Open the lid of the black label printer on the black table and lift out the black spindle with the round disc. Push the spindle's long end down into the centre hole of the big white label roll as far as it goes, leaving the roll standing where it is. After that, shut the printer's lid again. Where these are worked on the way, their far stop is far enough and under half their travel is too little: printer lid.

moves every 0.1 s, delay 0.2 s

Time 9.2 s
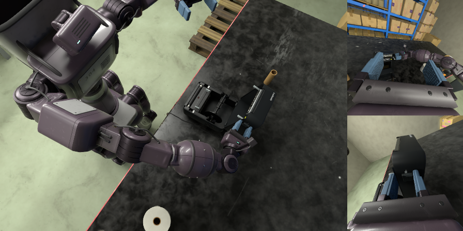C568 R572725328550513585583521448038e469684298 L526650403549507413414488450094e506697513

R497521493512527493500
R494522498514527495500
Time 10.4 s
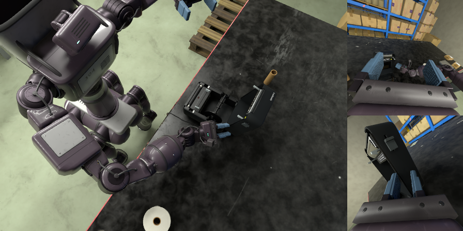C568 R561744333599500516514549414028e451713277 L525650403549507413414488450094e506697513

R478510534497511526500
R476509536494510529500
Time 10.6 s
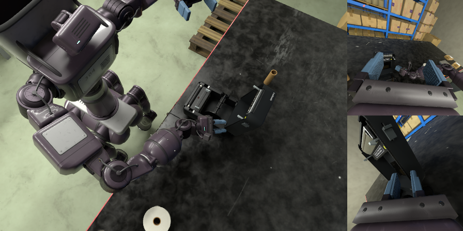C568 R557746337599512507500551414024e453709279 L525650402549507413414488450094e506697513

R476508535491509530500
R476507533489509530500
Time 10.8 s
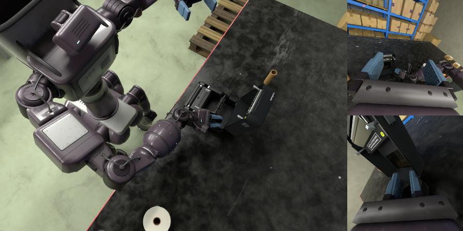C568 R552748344596529499485549414024e458703282 L525650402549507413414488450094e506697513

R479507531488508528500
R483506527488507526500
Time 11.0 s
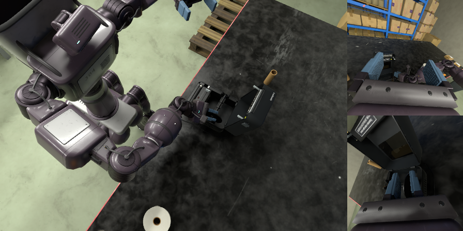C568 R546751352585551489467536413024e466692292 L525650402549507413414488450094e506697513

R489507519489506522500e517485537
R494508513491505517500e513492531
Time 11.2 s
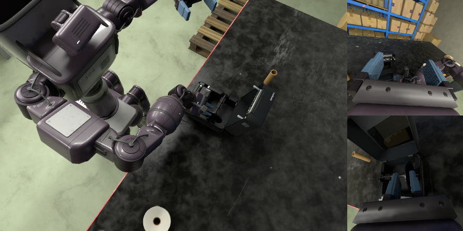C568 R543752357576562482459525412024e468690296 L525650402549507413414488450094e506697513

R499509506494503511500e508499521
R502508501497502506500e504503512
